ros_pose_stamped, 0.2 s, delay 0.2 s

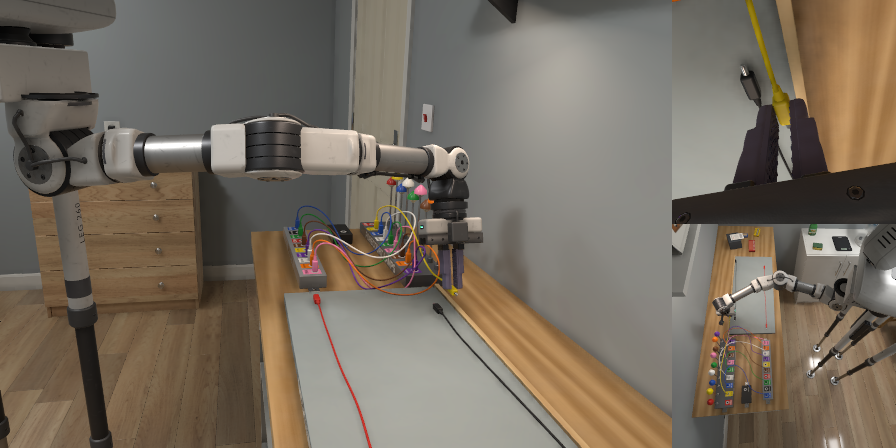R 893 191 75, 12 -28 -95, 93 38 0, 11. Base. Camera 837 -734 442, -18 95 -28, 98 19 3
pose: {position: {x: 0.8929, y: 0.1908, z: 0.0750}, orientation: {x: 0.552, y: 0.819, z: -0.085, w: 0.129}}
gripper: {position: 0.0107}
base: {forward: 0.0000, left: 0.0000, turn_left: 0.000}

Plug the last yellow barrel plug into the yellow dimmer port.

pose: {position: {x: 0.8419, y: 0.2236, z: 0.1536}, orientation: {x: 0.654, y: 0.756, z: -0.022, w: 0.028}}
gripper: {position: 0.0000}
base: {forward: 0.0000, left: 0.0001, turn_left: 0.000}
